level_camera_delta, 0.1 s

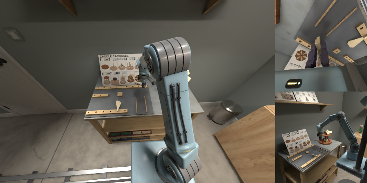R 45 491 511, 3 100 -2, -54 0 -84, 11. Base. Camera 660, 0 73 68, 100 0 0

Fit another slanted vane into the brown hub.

R558484525500480501489
